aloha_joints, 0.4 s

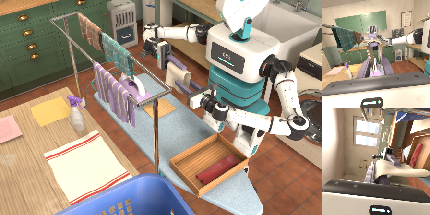R joints 68 63 -57 120 -26 35 28, 408 -33 1256, 8 100 0, 0 0 -100, 13. L joints 76 50 -79 110 -12 36 96, 407 -39 1190, -9 -100 0, -100 9 0, 36. Torso joints 398. Base. Camera 1276 843 2102, -49 -58 -66, -76 65 -1
[1.331, 0.871, -1.381, 1.925, -0.216, 0.625, 1.668, 0.28, 1.189, 1.100, -1.001, 2.086, -0.452, 0.615, 0.497, 0.10, 0.398, 0.000, 0.000, 0.000]

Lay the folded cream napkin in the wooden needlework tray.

[1.330, 0.873, -1.380, 1.926, -0.215, 0.625, 1.667, 0.26, 1.190, 1.100, -1.002, 2.087, -0.453, 0.615, 0.497, 0.10, 0.398, 0.000, 0.000, 0.000]
